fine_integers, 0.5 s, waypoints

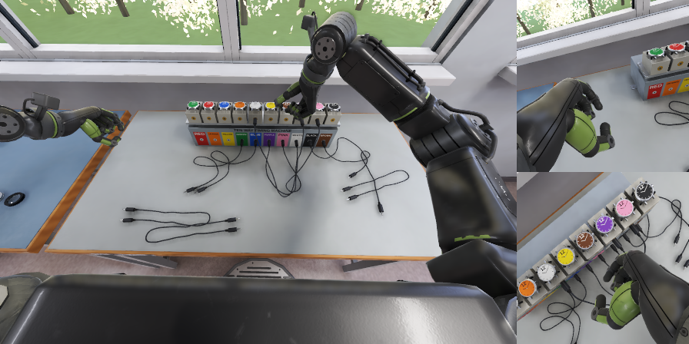R 543 -56 231, 4 71 -71, 37 -67 -65, 13, tips 17 27 106, 17 67 108, 6 43 74, -10 40 66, -22 39 60. L 467 419 191, 15 -40 -90, -98 -18 -8, 12, tips 17 -27 106, 17 -66 108, 6 -43 74, -10 -40 66, -22 -39 59. Base. Head 1 56. Camera 94 4 558, 56 1 -83, 2 -100 0
54320,-5604,23097,-23281,-4318,-2320,1279,1669,2727,10589,1725,6682,10772,627,4329,7408,-982,4026,6587,-2164,3877,5957,46664,41871,19095,21894,-18587,5685,1248,1693,-2730,10644,1726,-6645,10797,635,-4312,7376,-970,-4025,6573,-2153,-3899,5930,0,0,0,213,9697

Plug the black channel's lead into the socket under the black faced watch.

50628,-17555,23933,-22421,-11824,-1423,1298,1647,2646,10624,1716,6660,10770,625,4338,7429,-983,4028,6603,-2146,3878,5960,46662,41882,19068,21904,-18590,5682,1328,1622,-2745,10645,1724,-6589,10798,635,-4344,7330,-975,-4022,6582,-2134,-3901,5935,10,-1,1,213,9693
